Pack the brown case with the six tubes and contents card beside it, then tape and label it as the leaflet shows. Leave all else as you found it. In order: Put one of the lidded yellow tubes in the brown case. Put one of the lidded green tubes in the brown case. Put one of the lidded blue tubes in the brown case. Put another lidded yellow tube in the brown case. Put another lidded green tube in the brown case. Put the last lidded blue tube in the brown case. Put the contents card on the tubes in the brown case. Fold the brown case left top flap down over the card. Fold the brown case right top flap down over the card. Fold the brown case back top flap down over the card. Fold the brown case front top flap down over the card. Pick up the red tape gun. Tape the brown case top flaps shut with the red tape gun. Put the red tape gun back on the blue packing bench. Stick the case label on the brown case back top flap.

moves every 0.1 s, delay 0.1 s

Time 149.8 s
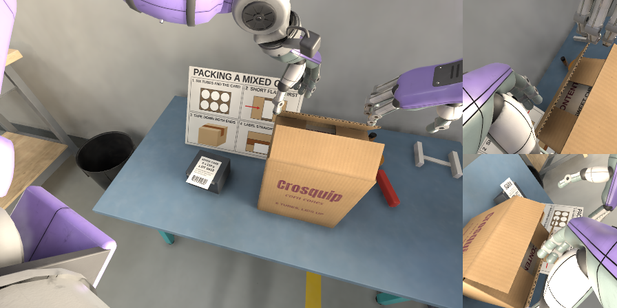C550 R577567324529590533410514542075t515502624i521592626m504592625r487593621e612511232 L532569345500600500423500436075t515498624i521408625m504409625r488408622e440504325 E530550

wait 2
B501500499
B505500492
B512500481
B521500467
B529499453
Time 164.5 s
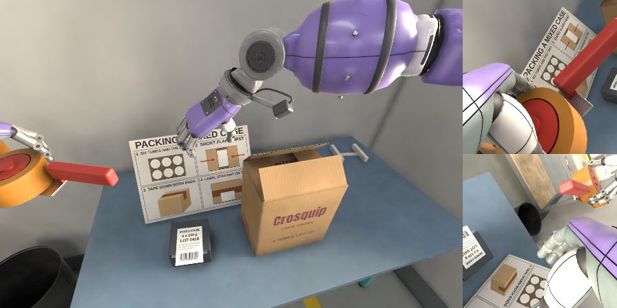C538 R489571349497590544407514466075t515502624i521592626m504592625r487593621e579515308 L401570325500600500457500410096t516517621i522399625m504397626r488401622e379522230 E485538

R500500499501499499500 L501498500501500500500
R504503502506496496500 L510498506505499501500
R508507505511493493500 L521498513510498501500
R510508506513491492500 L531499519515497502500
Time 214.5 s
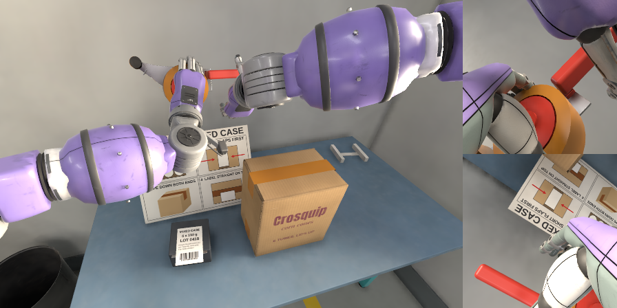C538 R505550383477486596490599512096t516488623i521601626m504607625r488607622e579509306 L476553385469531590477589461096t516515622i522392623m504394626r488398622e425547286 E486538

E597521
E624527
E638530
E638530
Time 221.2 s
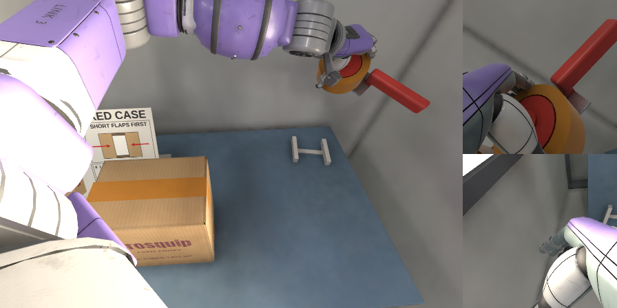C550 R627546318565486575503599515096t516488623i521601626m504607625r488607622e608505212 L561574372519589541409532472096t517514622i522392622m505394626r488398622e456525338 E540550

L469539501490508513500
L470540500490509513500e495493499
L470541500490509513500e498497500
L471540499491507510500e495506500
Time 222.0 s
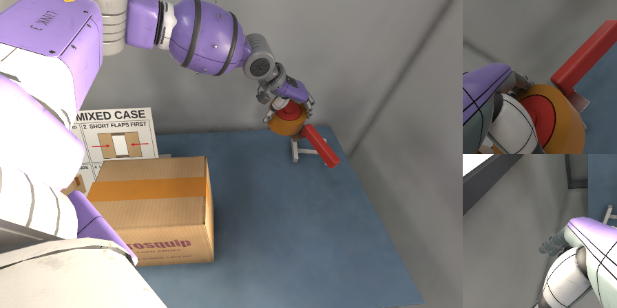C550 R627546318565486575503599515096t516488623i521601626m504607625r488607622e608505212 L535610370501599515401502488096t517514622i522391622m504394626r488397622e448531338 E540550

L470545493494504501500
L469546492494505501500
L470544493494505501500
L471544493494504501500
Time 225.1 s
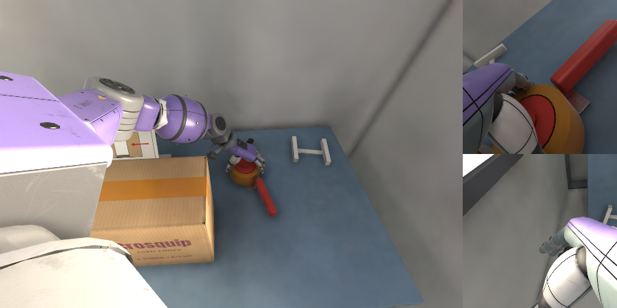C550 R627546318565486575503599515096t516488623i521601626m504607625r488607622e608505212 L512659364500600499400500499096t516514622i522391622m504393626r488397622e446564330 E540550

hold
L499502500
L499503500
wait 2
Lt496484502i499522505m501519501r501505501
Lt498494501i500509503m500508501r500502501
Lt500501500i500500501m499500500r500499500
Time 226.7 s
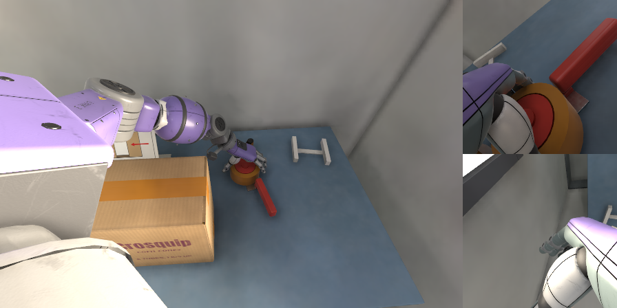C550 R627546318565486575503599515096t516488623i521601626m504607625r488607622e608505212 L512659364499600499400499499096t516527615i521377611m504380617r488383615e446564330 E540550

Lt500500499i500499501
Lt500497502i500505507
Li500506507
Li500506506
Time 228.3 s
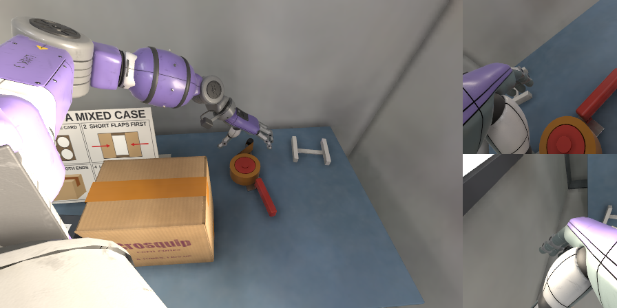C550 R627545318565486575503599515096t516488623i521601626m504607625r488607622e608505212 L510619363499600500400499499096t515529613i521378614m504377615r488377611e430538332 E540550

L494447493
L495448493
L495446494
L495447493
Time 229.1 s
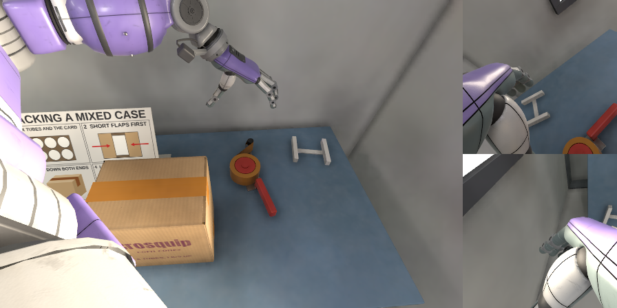C550 R627546318565486575503599515096t516488623i521601626m504607625r488607622e608505212 L506579357499600500400499499096t515529613i521378614m504377615r488377611e417529325 E540550

L499485498
hold
hold
L500501500
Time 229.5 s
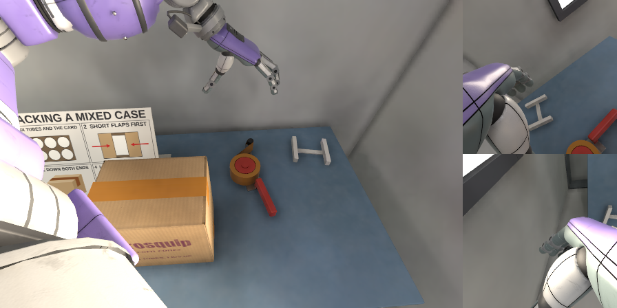C550 R627546318565486575503599515096t516488623i521601626m504607625r488607622e608505212 L506573357499600499400499499096t515529613i521378614m504377615r488377611e417528325 E540550

hold
E486501
E458502
E424504
E396506
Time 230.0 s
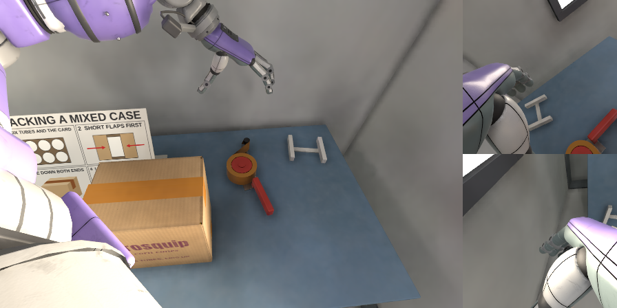C550 R619545328558486580502599515096t516488623i521601626m504607625r488607622e610505222 L495573357499600499400499491096t515529613i521378614m504377615r488377611e409528317 E535550

E385506
E394506
E421504
hold
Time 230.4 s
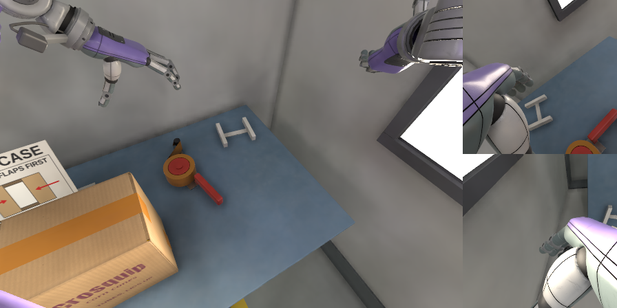C552 R565545371517486598495599515096t516488623i521601626m504607625r488607622e603505270 L441573342500600499415499448096t515529613i521378614m504377615r488377611e381528269 E509552

hold
hold
hold
hold
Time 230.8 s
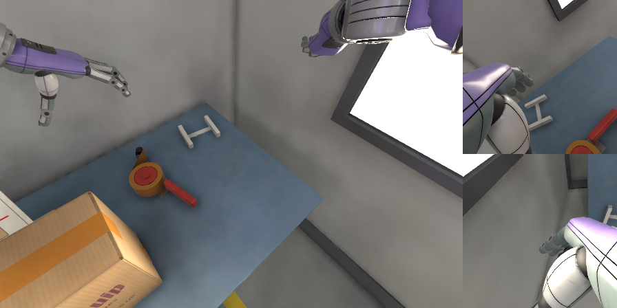C552 R550545377507486599494599514096t516488623i521601626m504607625r488607622e598505281 L430573335500600499421499439096t515529613i521378614m504377615r488377611e378528256 E503552

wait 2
B499501502
B495505507
B488510514
B481515521
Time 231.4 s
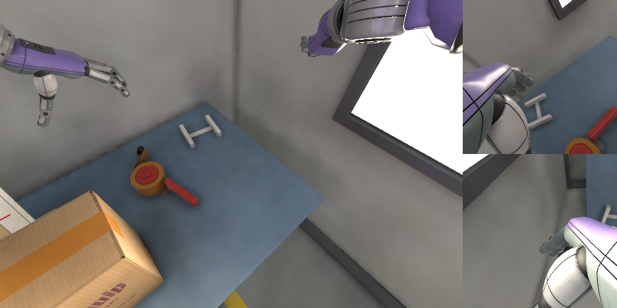C552 R550545377506486599493599514096t516488623i521601626m504607625r488607622e599505281 L430573335500600499421499439096t515529613i521378614m504377615r488377611e378527257 E503552

B476519528
B471524535
B466527541
B461531546
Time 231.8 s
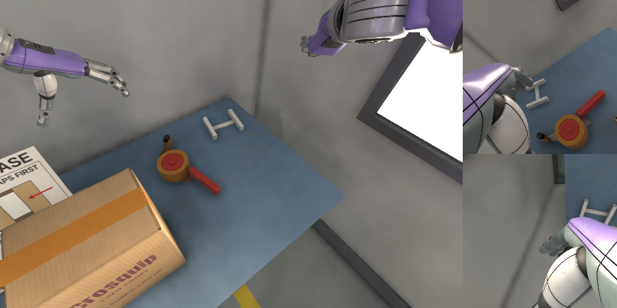C552 R550545377507486599493599514096t516488623i521601626m504607625r488607622e601505281 L430573335500600499421499439096t515529613i521378614m504377615r488377611e380528260 E503552

B458533550
B455535553
B453536555
B452537557
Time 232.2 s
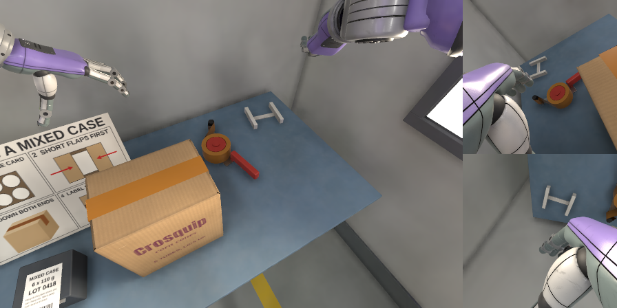C552 R550545377507486599494599514096t516488623i521601626m504607625r488607622e598505281 L430573335500600499421499439096t515529613i521378614m504377615r488377611e378528256 E503552

B454536555
B455535553
B457533551
B460531547
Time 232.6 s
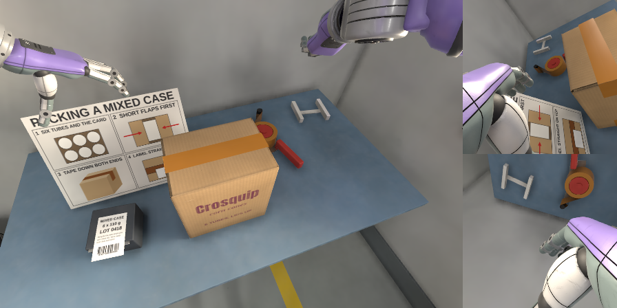C552 R550545377507486599494599514096t516488623i521601626m504607625r488607622e599505281 L430573335500600499421499439096t515529613i521378614m504377615r488377611e378528256 E503552

B463529543
B468525538
B473521532
B480517525
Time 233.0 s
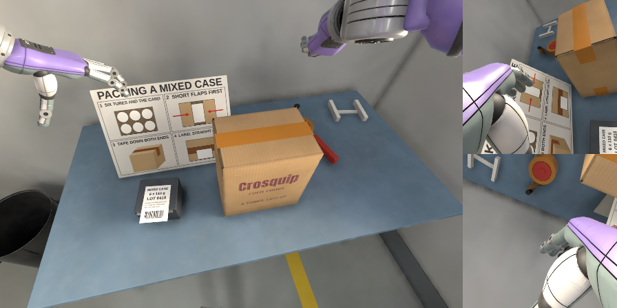C552 R550545377507486599494599514096t516488623i521601626m504607625r488607622e599505282 L430573335500600499421500439096t515529613i521378614m504377615r488377611e379528257 E503552

B486512518
B492507511
hold
hold
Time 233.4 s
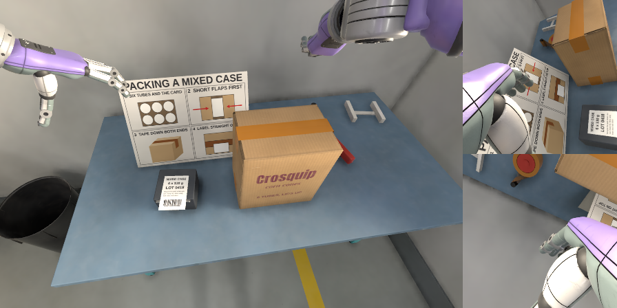C552 R550545377507486599494599514096t516488623i521601626m504607625r488607622e599505282 L430573335500600499421500439096t515529613i521378614m504377615r488377611e378528257 E503552

hold
hold
hold
hold
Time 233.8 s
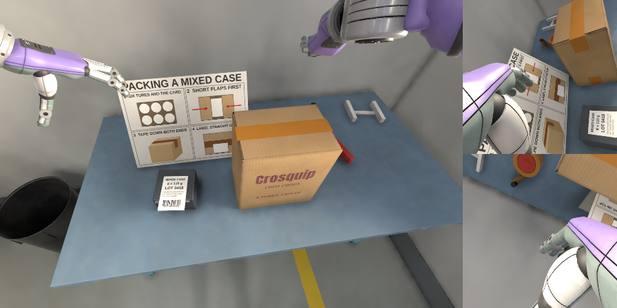C552 R550545377507486599494599514096t516488623i521601626m504607625r488607622e598505281 L430573335500600499421499439096t515529613i521378614m504377615r488377611e378528256 E503552

hold
hold
hold
Lt500498503i498504503m500513503r500505503
Lt501493506i496509507m500548499r499535507
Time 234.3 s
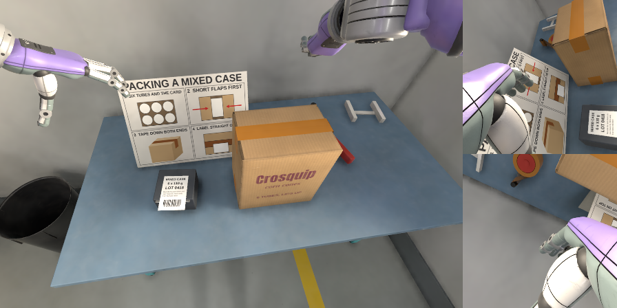C552 R550545377507486599494599514096t516488623i521601626m504607625r488607622e598505281 L430573335500600499421499439096t515528614i521378614m504380616r488378611e378528256 E503552

Lt501488508i495514509m501571476r501572487
Lt502487507i496513507m502560461r502571462
Li498509504r502544453
Lt499494502r502514470
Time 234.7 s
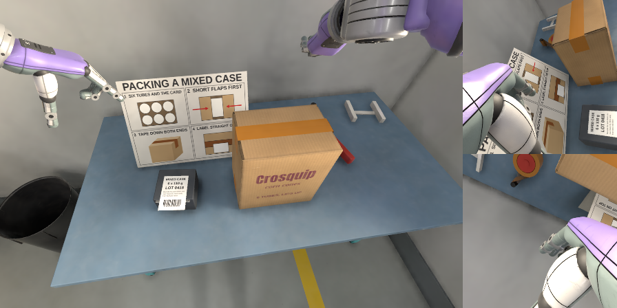C552 R550545377507486599494599514096t516488623i521601626m504607625r488607622e598505281 L430573335500600499421499439076t517515622i515393623m506454583r489457581e378528256 E503552

Lm500502493r501503489
Lm500501494r501501494
R502500500500502502500t500504501i500499499m500494500r500496500 L503502502501500499500t499491501i500504501m500501496r500500496
R506500499500506508500t499510502i500493500m500489501r500490500 L512507506503501497500t500486502i500510502r500500497
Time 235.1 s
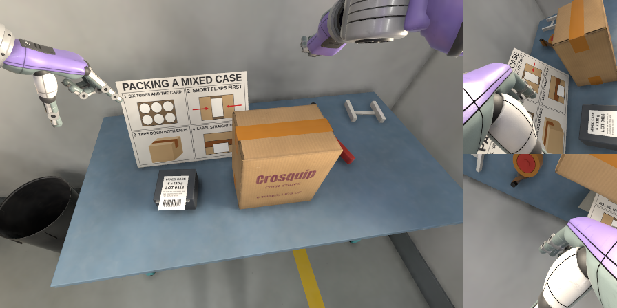C552 R550545377508486599493599514096t516488623i521600626m504606625r488606622e598505281 L430573335500600499421500439070t515510623i515395624m506456575r490460567e378528256 E503552

R510500499500509513500t499514501i500492499m500487500r500488500 L523514511505502495500t500484501i500511501
R512500499500511515500t500513500m500487500r500488500 L533521516508503493500t500487500i500513500
R513500500500511516500t500510500i500493499m500488500r500488500 L539526519510504491500t500489500i500512500
R513500500500512516500t500511500i500489500m500488500r500488500 L543528520512505489500t500488500i500513500
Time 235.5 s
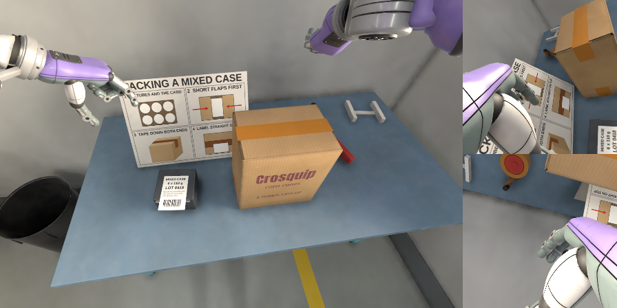C552 R556545376524490596475595517071t515504624i521591625m504589625r488590622e601507281 L443581342510599509419513443043t515492624i516411625m506456575r490460566e380530262 E503552

R513500499500511516500t500513500i500487500m500488500r500488500 L543528520512504489500t500486500i500513500
R512499499500511516500t500511500i500488500m500488500r500488500 L543529518512504489500t500489500i500512500
R512499499500511516500t500510500i500488500m500488500r500488500 L541529514512503489500t500491500i500512500e513519521
R513499499500511515500t500509500i500488500m500489500r500488500 L536527507511500489500t500501500i500502500
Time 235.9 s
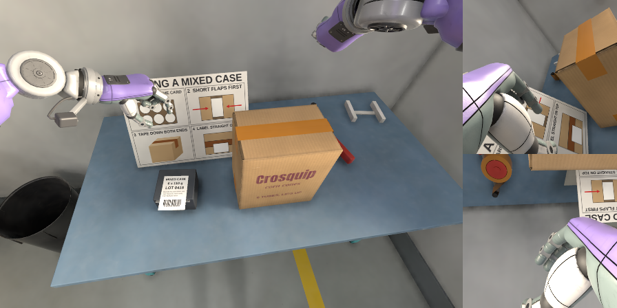C552 R562545376543499590455586523039t515519625i521573625m504572625r488573622e603510279 L463594350528593525420537453020t515477625i516428625m506456574r490460566e385537271 E503552

R513499499500512515500t500509500i500495500m500495500r500495500 L531526500510496488500t501491498i501511498m500500498r500500498
R513499499500512516500t500503500i500495500m500496500r500496500 L528525494509493486500t500498500i500503500m500500499r500500499
R513499499500511516500t500504500r500498500e503500496 L525525490509490485500t499497500i499503500m500500501r500500501
R513499498500511515500t500506498i500496499 L523525486508489486500t500493499i500506499m500500501r500499500
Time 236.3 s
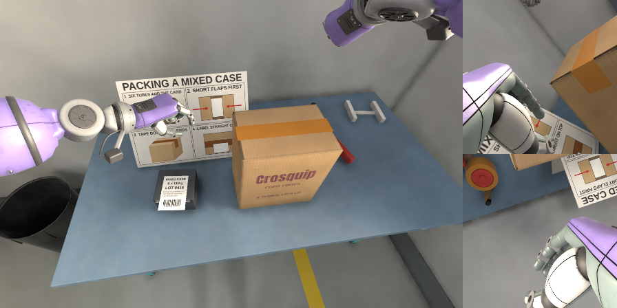C552 R568545375557510582441574532026t515525625i521566625m505567625r488567622e605511278 L475604348541582540434557450015t515474624i515432625m506457574r490460566e388550271 E503552

R513499497500511515500t500503500i500499500 L520524484508490486500t499499500i499500500r500500501
R513501497499511515500 L516525482509490486500t501490498i501510498m500500499r500500499
R514500497499511515500 L510527477508488486500t500503501i499497501m500500501r500500501
R514499497500512515500 L506523474507486490500m500500501
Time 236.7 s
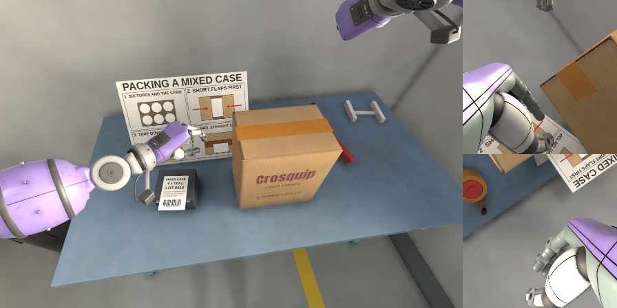C552 R574546374565524572432561541024t515528625i521566625m505566625r488567622e607512276 L481613341548568556455573449008t515469624i516437625m506457574r490460566e392571260 E503552

R515500496500512515500 L501525470505484494500
R515501496500513515500 L491527465503482498500
R515501495500513514500 L484526462502481499500m500500499
R515501495500513514500 L479526460502480500500t500501500e501511472
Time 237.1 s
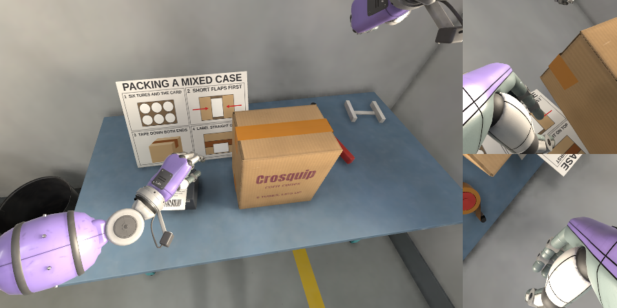C552 R581547371571539559430546554024t515528625i521566625m505566625r488567622e609514274 L476624326534564569472577443013t515473624i515433625m506456575r490459567e393579249 E503552

R515501495500513514500 L477526459502480500500
R516501494500513514500 L477525460502480500500
R516501494499512514500 L477526460502480500500
R516501493500512515500 L477525461502481500500
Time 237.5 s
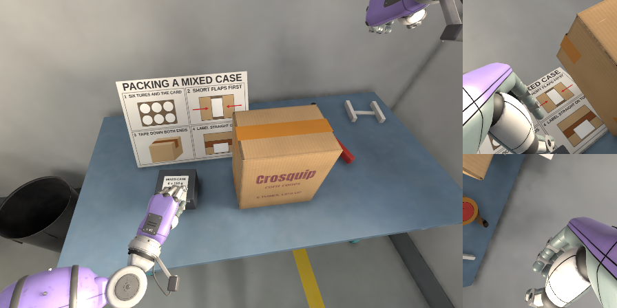C552 R587548368571554546433532567024t515528625i521566625m505566625r488567622e611515271 L465634310513562578489579439014t515474624i515433625m506456574r490459567e395584237 E503552

R516501493500513515500 L478526465502482499500
R516501492500513514500 L483526480502485499500
R517501493499513514500e505499492 L488525497501489500500
R517501493499513514500 L494521511
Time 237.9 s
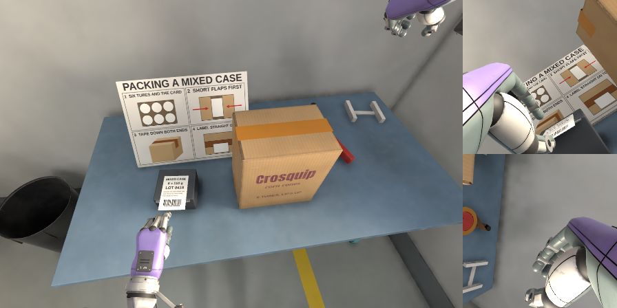C552 R594549365566568532441519579024t515528625i521566625m505566625r488567622e614516268 L458644303499560580501580440014t515474624i515433625m506456574r490459567e402590229 E503552

R517500492500513515500 L498516515
R516500491500513515500 L499508511
R517500491500513514500
R517499491500514513500
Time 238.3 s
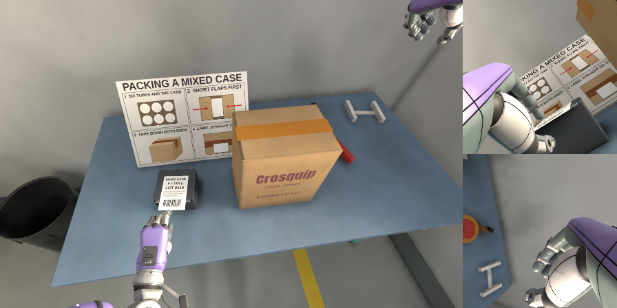C552 R600549361556580522453509588024t515528625i521566625m505566625r488567622e616517264 L458647307499560580501580440014t515474624i515433625m506456574r490459567e404592231 E503552

R516500490500514513500 L500500500
R516500490500514513500
R517499490500514513500
R517499490500514513500
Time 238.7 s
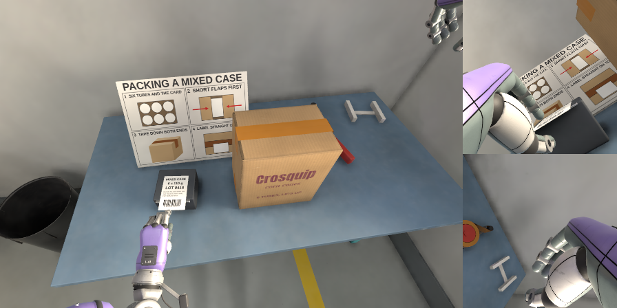C552 R606549356544589512470502595024t515528625i521566625m505566625r488567622e619519259 L458647307498560580501580440014t515474624i515433625m506456574r490459567e404592231 E503552

R517499489500514513500
R517499488500515513500
R517499488499514513500
R517499488499514513500
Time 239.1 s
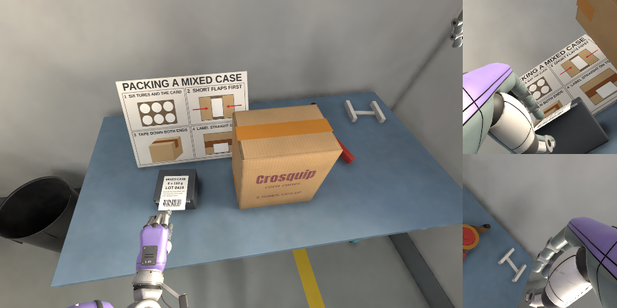C552 R613549351525597504493498600024t515528625i521566625m505566625r488567622e621520255 L458647307499560580501580440014t515474624i515433625m506456574r490459567e404592231 E503552

R516498488500514513500
R516498488500515513500
R517499488500514513500
R517499488500514512500
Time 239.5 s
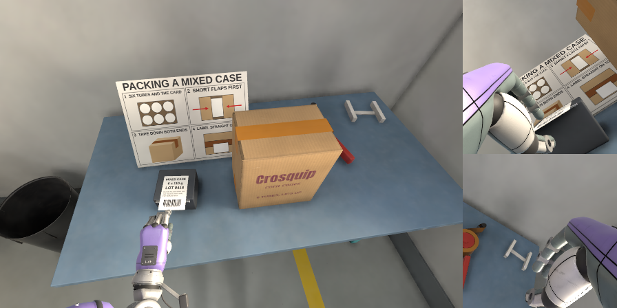C552 R618549346510600500511498599024t515528625i521566625m505566625r488567622e623521251 L458647307499560580501580440014t515474624i515433625m506456574r490459567e404592231 E503552

R514499490500512510500
R507499495500506506500
R502500498500502502500
hold
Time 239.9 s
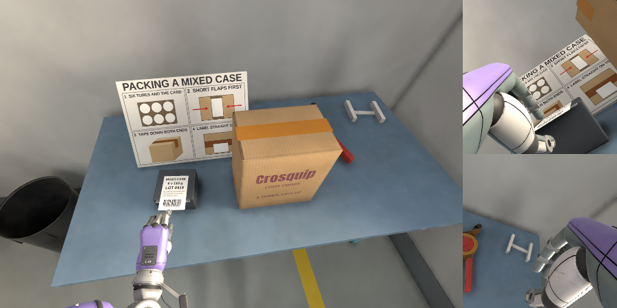C552 R622548343500600500522500597024t515528625i521566625m505566625r488567622e623522248 L458647307498560580501580440014t515474624i515433625m506456574r490459567e404592231 E503552

hold
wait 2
L501500500
hold
hold
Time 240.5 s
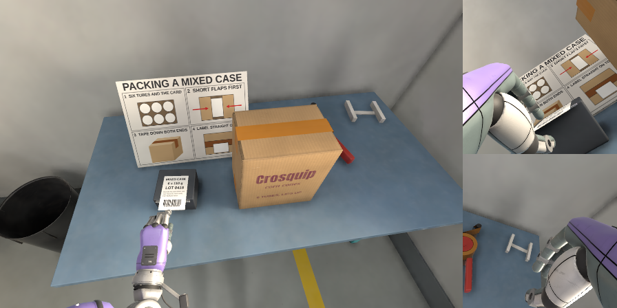C552 R622548343500600500522500597024t515528625i521566625m505566625r488567622e623522248 L458647307498560580501580440014t515474624i515433625m506456574r490459567e404592231 E503552

hold
L500500507500499500500
L500500514e502502509
L500500517e502502511
L499500517e502501510
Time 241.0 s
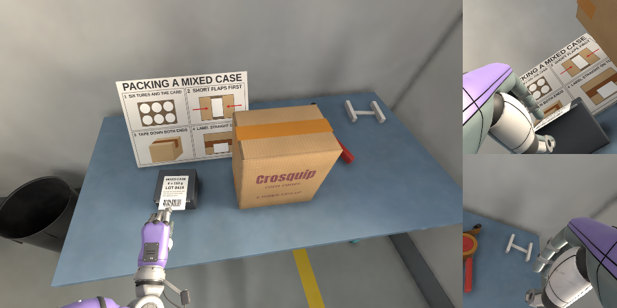C552 R622548343500600500522500597024t515528625i521566625m505566625r488567622e623522248 L458647311498560580502580440014t515474624i515433625m506456574r490459567e405593233 E503552

R500500500 L500500516
L500500514
L500500509
hold
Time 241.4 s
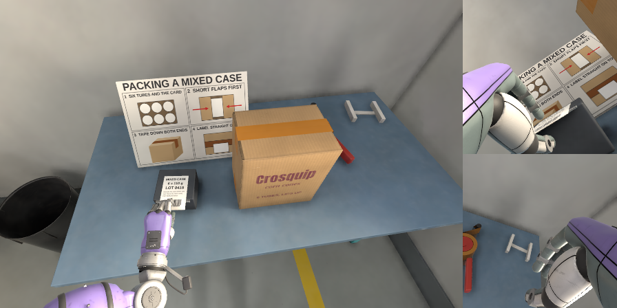C552 R622549343500600500522500597024t515528625i521566625m505566625r488567622e623522248 L458647317498560580501580440014t515474624i515433625m506456574r490459567e406593236 E503552

L500500500
hold
Lt500497500i500503500
Lt500495500i500505500
Lt500495500
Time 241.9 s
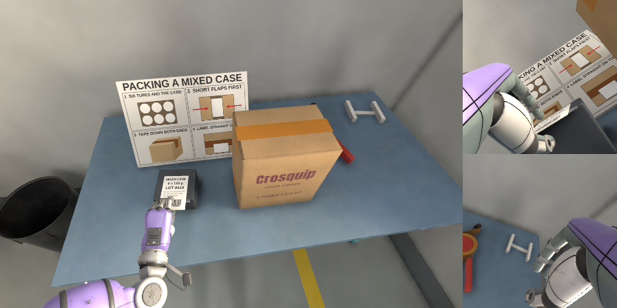C552 R622549343500600500522500597024t515528625i521566625m505566625r488567622e623522248 L458647317498560580501580440009t515470624i515436625m506456574r490459567e406593236 E503552

Lt500495500i501505500
Lt500495500i501505500
Lt500496500i501505500
Lt499495500i500505500
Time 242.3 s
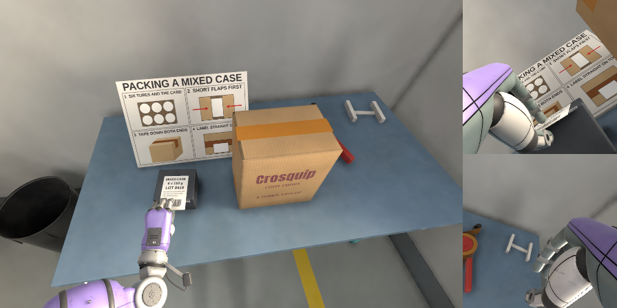C552 R622549343500600500522500597024t515528625i521566625m505566625r488567622e623522248 L458647317498560580501580440001t515465625i516442626m506456574r490459567e406593236 E503552

Lt499495500i500505500
Lt500495500i500505500
Lt500494500i500501500
Lt501497499i501504499
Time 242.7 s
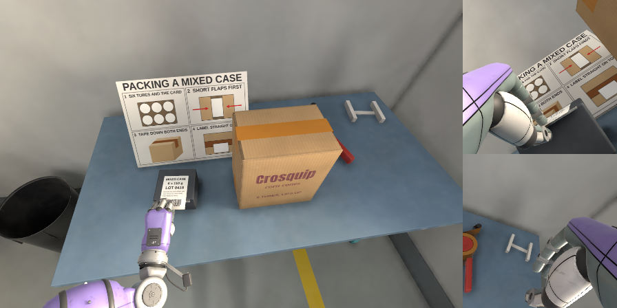C552 R622548343500600500522500597024t515528625i521566625m505566625r488567622e623522248 L458647317498560580502580440000t514462625i516444627m506456574r490459567e406593236 E503552

Lt501493497i501508497m500500499r500500499
Lt501491496i502514495m500500497r500500497
Lt501489496i502515495
R499501500 L500500500m500500497r500500497
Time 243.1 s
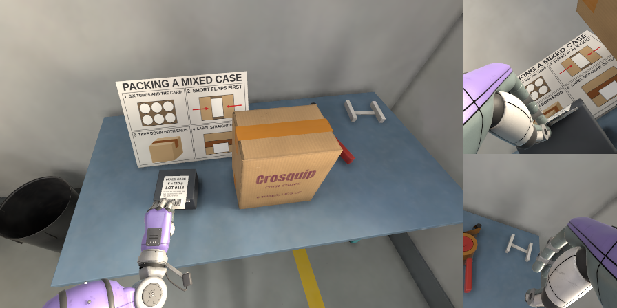C552 R622549343500600500522500597024t515528625i521566625m505566625r488567622e623522248 L458647317498560580502580440000t515459624i516445626m506456571r490459564e406593236 E503552

R490507501500497500500 L500494499t501491497i502513495m500500497r500500497
R479513501500494500500 L500486497m500500497r500500497
R466520502500491500500e501501499 L500479495i502512495m500500497r500500497
R457526501500489500500 L501472494500500500500m500500497r500500497
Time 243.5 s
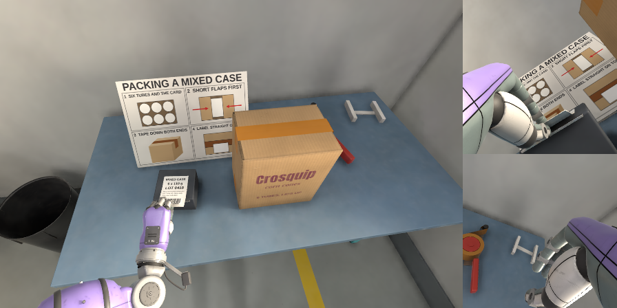C552 R612555344500600500513500599024t515528625i521566625m505566625r488567622e623522248 L458640316498560580502580440000t515459624i517448625m506456568r490459560e403591235 E503552

R452529502500487500500 L501462495m500500497
R451530502500487501500 L502454497t501491497m500500497r500499497
R453530503500487501500 L504456500502505499500e481480504
R456528502500488500500 L507460504504510497500m500499498e481478510
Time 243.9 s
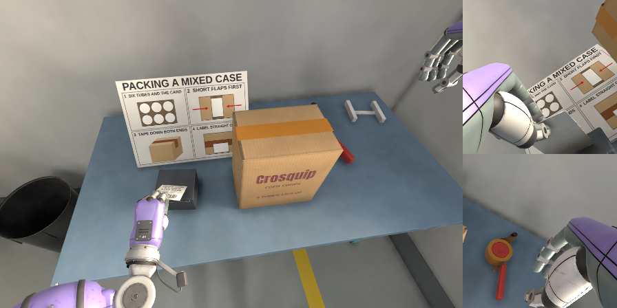C552 R594566345500600500497500600024t515528625i521566625m505566625r488567622e623524251 L459624315500560580501580440000t515459624i517448625m506456565r490458557e396584234 E503552

R465521501500491500500 L510464509506514496500m500499498r500499499
R476516501500493501500 L512466512507517495500
R487509500 L513466515508519495500
R496503500 L513468515508518495500
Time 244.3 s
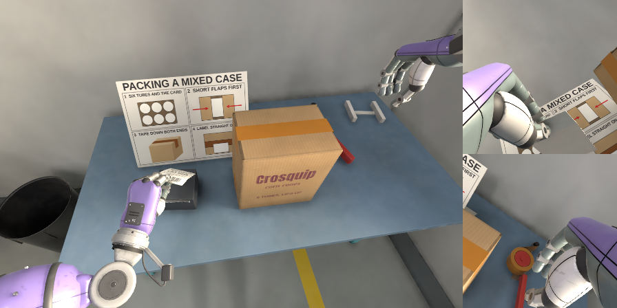C552 R583573345500600500486500599024t515528625i521566625m505566625r488567622e622526254 L464610320522552583493585449000t515459624i517448625m506455563r490457556e389576239 E503552

R500499500500500500500 L513467515508518495500
L513468514507518495500
L514468515507518494500
L514469515507518494500
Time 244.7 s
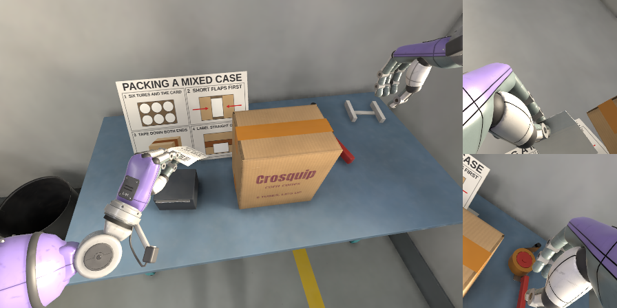C552 R583573345500600500486500599024t515528625i521566625m505566625r488567622e622526255 L472594326549539578488592462000t515459624i517448625m506455563r490457556e386570245 E503552

L516470515507518495500
L519472514507518496500
L525474513505518499500
L530476513503518503500
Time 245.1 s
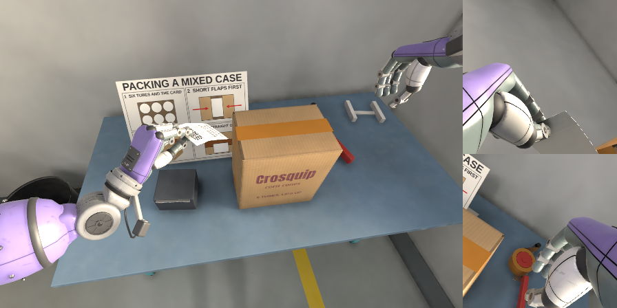C552 R583573345500600500486500599024t515528625i521566625m505566625r488567622e622526255 L480583331567531567484595473000t515459624i517448625m506455563r490457556e387568253 E503552

L537477512502518506500
L543480510501518508500e513495537
L548482509500517509500e517492542
L550484508500517509500
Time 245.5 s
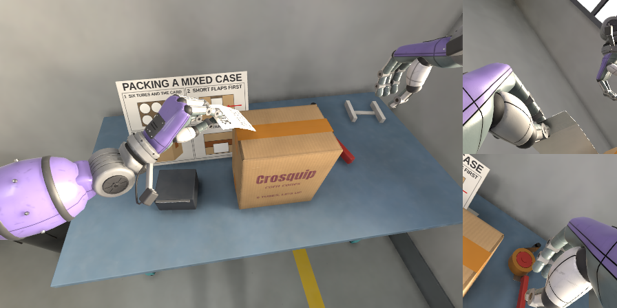C552 R583572345500600500486500599024t515528625i521566625m505566625r488567622e622526255 L500574335579539547466592481000t515459624i517448625m506455563r490457556e392566267 E503552

L552484508498518509500
L552487508496517510500
L552487507495517510500
L550489506495516509500
